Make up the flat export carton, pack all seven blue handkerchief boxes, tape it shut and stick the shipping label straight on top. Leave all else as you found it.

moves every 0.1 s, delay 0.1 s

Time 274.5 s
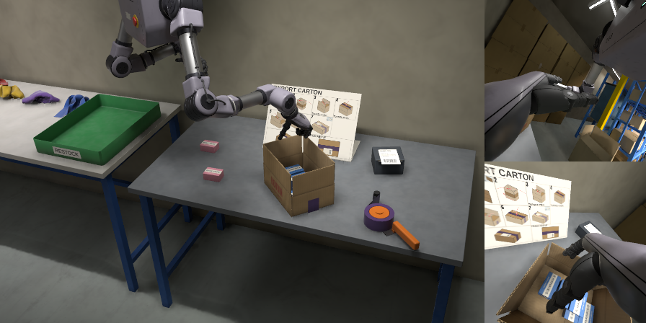C533 R535761693475596516590517540093t515491624i525598627m505602625r489540566l473537559e454695637 L430709751467518407417542537068t578450606i529368609m505367618r482376614l459392599e356705768

Li501494494m500486487r499490492l497489489
Lt483486493i500499499m500492492r499492492
Li500500499l499498497
Rt504502501 Lt497499499i500500499m500499499l500498498
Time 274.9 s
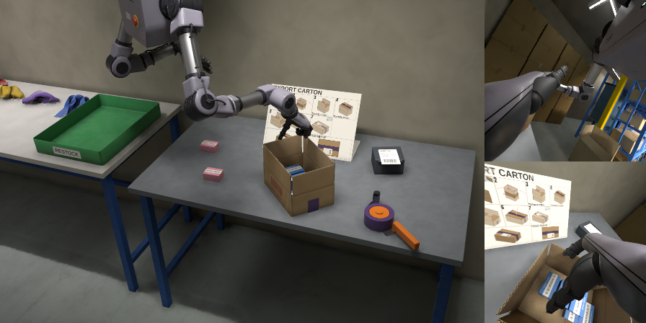C533 R535761693475596516590517540093t515491624i525598627m505602625r489540566l473537559e454695637 L430709751467518407417542537028t557397575i530360602m505346602r480356599l456379587e356706768

Rt529518502i502516494m500508500r500499505l500500501 Li500500499r500499499l500499499
Rt554548491i503530485m500519497r500506530l500499512 Li500496496l500498497
Rt554574471i505541474m500535489r497545553l496521539 Li501494493l500499499
Rt522585455m500540479r493589536l487564538
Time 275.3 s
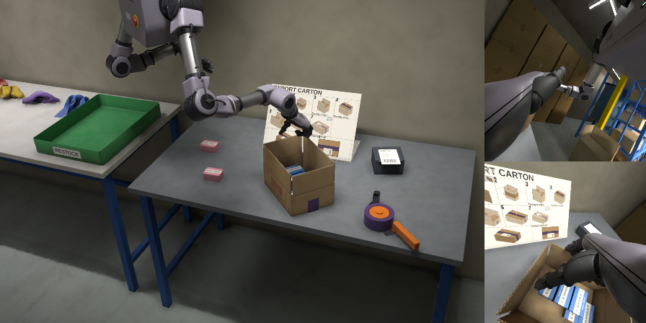C533 R535761693475596516590517540081t559521622i527617619m505616624r489541586l473536567e454695637 L430709751467518407417542537028t555396574i530361602m505347602r480355598l456379587e356705768

Rt490567460i502516486m500525485r492591503l483581512 Lt500499500l500500499
Ri501504495m500511491r495556482l487559490 Li500500499l500499499
Rt485514493i500503496m500506494
Rt491506498r499509491l498508493 Li500500499
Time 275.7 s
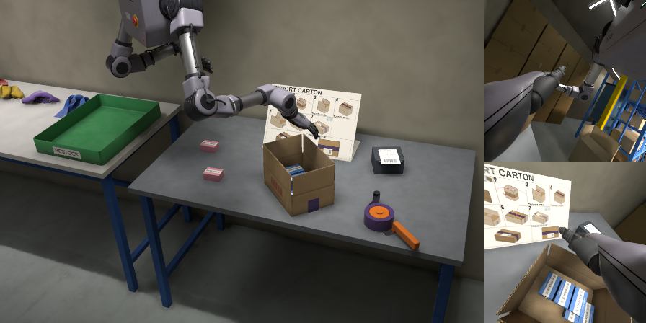C533 R535761693475596516590517540030t563600576i530640601m505649606r481637605l457616591e454695637 L430709751467518407418542537027t556396574i530360601m505347602r480355598l456378585e356705768

R500498499r499506493l499505495 Lt501501500i501496495l500499499
R502492498i500501499
R504482497r500502498 Lt500500501
R505470496499501499500
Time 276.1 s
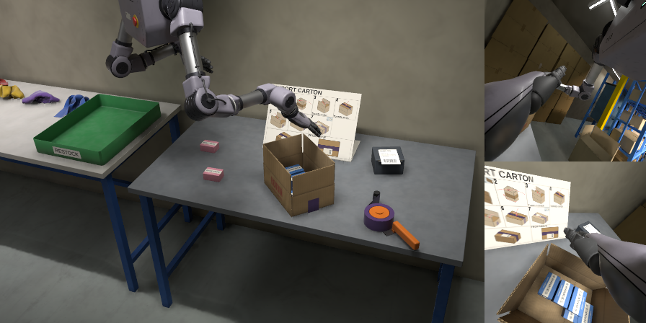C533 R535759693475596516590517540029t556604575i530643597m505653602r480644597l456622586e455694636 L430709751467518407417542537028t556396574i530360601m505347602r480355598l455377584e356705768

R503463497
R500460500500500500500
R497465503
R496473505501499501500
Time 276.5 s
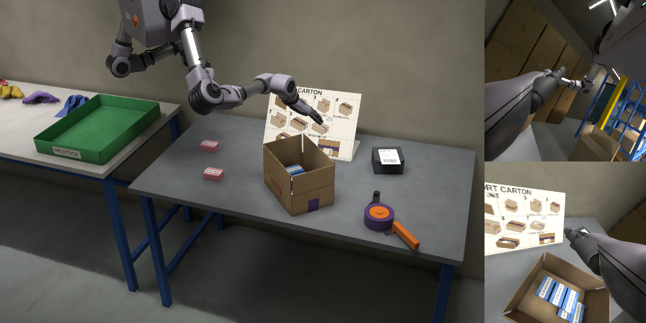C533 R536742692476596515590516540029t556604575i530643597m505653602r480645597l456622586e463678623 L430709751467518407417542537028t555396575i530360601m505347602r480355598l455377584e356705768

R497486504
R498494503
hold
R500500500
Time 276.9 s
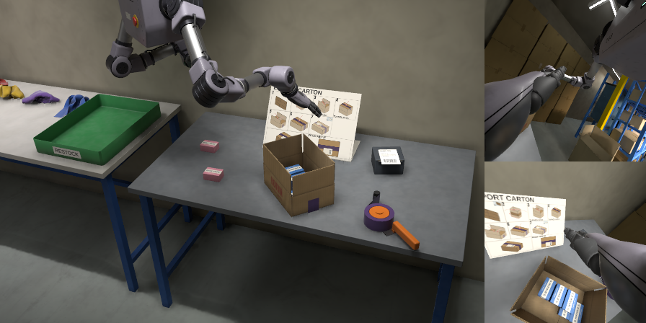C533 R535739694475596516590516540029t556604575i530643597m505653602r480645597l456622586e466673620 L430710751467518407417542537028t555396575i530360601m505347602r480355598l455377584e356705768

hold
B499498499
B498491493
B496479485
B494467476
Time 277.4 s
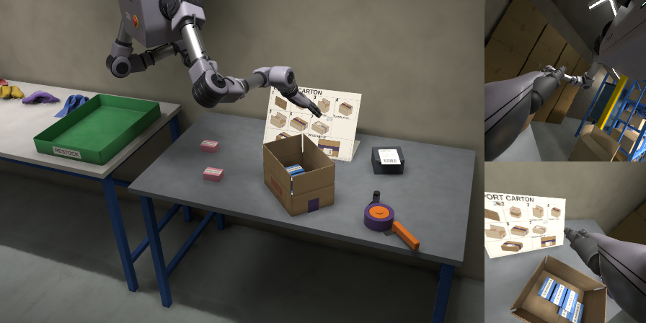C533 R535739690475596516590517539029t556604575i530643597m505653602r480645597l456622586e465673616 L431709749466519408418542538028t555396575i530360601m505347602r480355598l455377584e357705766

B491456469
B488447462
B486440457
B485434452
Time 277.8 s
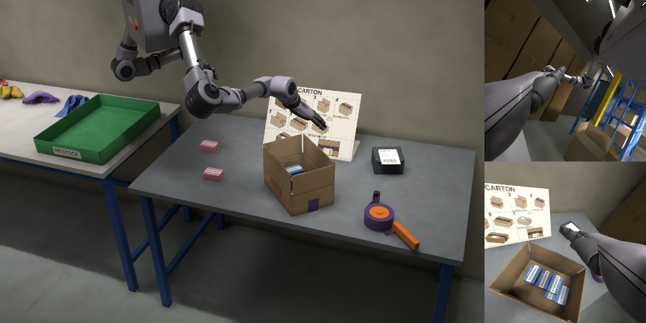C533 R536739666477596518593516532029t556604575i530643597m505653602r480645597l456622586e461673598 L437709732459518411421542545028t555396575i530360601m505347602r480355598l455377584e364705755

B484433451
B484432451
B484434452
B486438455
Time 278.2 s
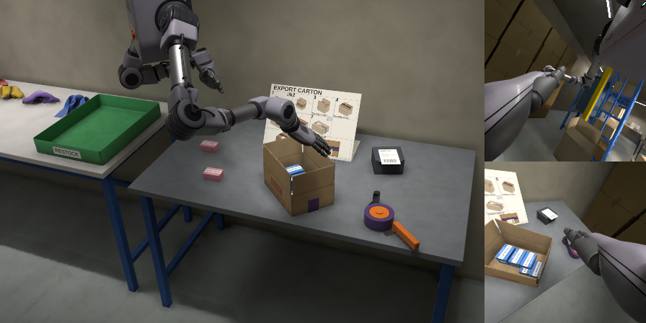C533 R532739616480596522597517517029t556604575i530643597m505653602r480645597l456622586e445673557 L444709697446518418429542556028t555396575i530360601m505347602r480355598l455377584e377706728

B488446461
B490454466
B492464474
B495475481
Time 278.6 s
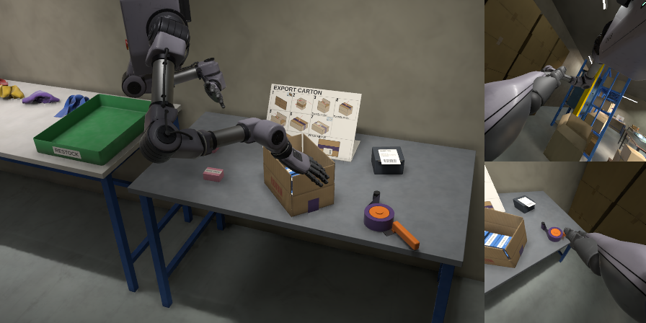C533 R526739584482596523598516507029t556604575i530643597m505653602r480645597l456622586e436673539 L446709673438518424435542563028t555396575i530360601m505347602r480355598l455377584e382706715

B497487490
hold
hold
hold
